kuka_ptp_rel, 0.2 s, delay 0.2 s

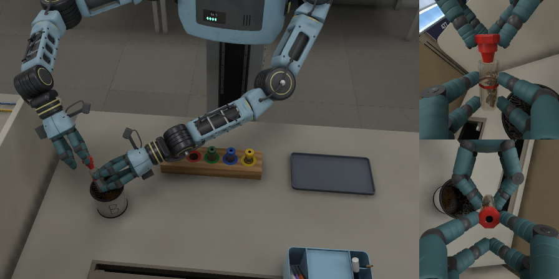R joints 74 62 -74 80 109 -56 -23, 612 -290 201, 42 52 -74, 70 34 63, 18, tips 19 -17 129, 19 17 130, -19 5 125, -19 -4 125. L joints 54 -11 -67 45 67 -7 27, 624 -236 155, 58 -78 -22, -70 -34 -63, 17, tips 18 16 129, 19 -17 131, -19 -17 130, -19 16 130. Torso joints 669. Base. Camera 1200 158 1052, -64 -13 -75, -20 98 0

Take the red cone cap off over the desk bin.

R: PTP_REL {A1 1.32, A2 3.23, A3 -0.23, A4 3.86, A5 -2.02, A6 -1.08, A7 8.55}
R: GRIP(2.8)
L: PTP_REL {A1 2.34, A2 0.75, A3 -4.84, A4 0.23, A5 -8.87, A6 1.45, A7 -8.32}
L: GRIP(2.4)
